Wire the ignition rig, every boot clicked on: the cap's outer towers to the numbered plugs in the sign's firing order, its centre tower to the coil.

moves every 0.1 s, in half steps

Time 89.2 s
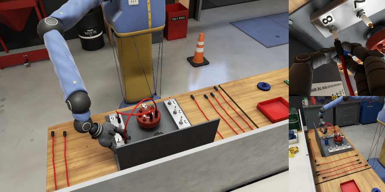C542 R466719405559579516513471595000t500490675i515519678m485501674e383608495

R500518504
R500518504t500516492i500480493m500495498
R500518504t500519490i500477491m500492496
Rt500522488i500475490m500489495
Rt500525486i500472488m500487493
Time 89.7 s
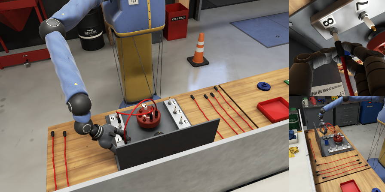C542 R466721405559579516512471595000t500491674i515519678m485501674e384610495

Rt500528483i500469486m500484491
Rt500529482i500467486m500483491
hold
R500500506i500467485m500484491
R500492506
hold
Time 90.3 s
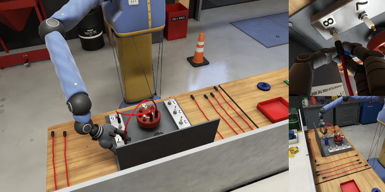C542 R466721405559579516513471595000t500492674i515519678m485500673e384609495

R500492504t500527483i500469486m500485492
Rt500524486i500472488m500488494
Ri500471488
Rt500525484i500471487m500487493
Rt500515491i500480492m500497498
Rt500493499i500498497m500516503
